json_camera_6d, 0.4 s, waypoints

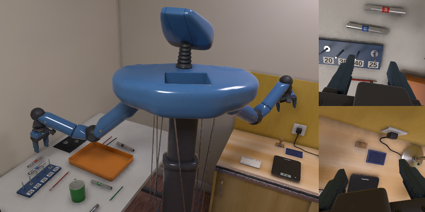R 859 10 1834, 29 75 60, 96 -24 -16, 94. L -693 244 1591, -10 89 45, 43 -37 83, 60. Base. Camera 1101, 3 -90 -44
{"right": {"position": [0.859, 0.010, 1.834], "rotation": [-0.023, -0.622, 0.783, 0.958, -0.238, -0.161], "gripper": 0.094}, "left": {"position": [-0.693, 0.244, 1.591], "rotation": [-0.898, -0.278, 0.341, 0.427, -0.366, 0.827], "gripper": 0.060}, "base": [0.000, 0.000, 0.000]}

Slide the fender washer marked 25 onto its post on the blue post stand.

{"done": true}
